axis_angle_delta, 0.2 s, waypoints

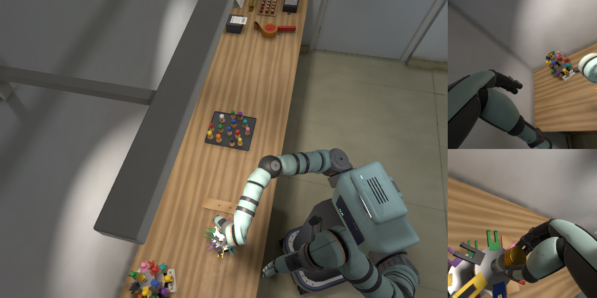R 609 -141 264, 0 0 -100, 30 -95 0, 27, tips 13 18 105, 18 59 105, 3 57 105. L 486 113 641, 0 0 -100, -100 0 0, 81, tips 13 10 103, 18 -89 104, 3 -90 105. Base. Camera 626 193 1498, -10 -49 -87, -95 30 -6

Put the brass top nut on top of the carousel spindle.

right position: 0.0 -0.1 -0.3; rotation: 0.01 0.00 1.00 32.4; gripper: 3.8; thumb: 0.0 -0.7 -0.1; index: 0.0 0.6 0.0; middle: 0.0 0.7 0.0
left position: 0.0 0.1 0.0; rotation: 0.24 0.90 0.37 0.2
base: 0.0 0.0 0.0
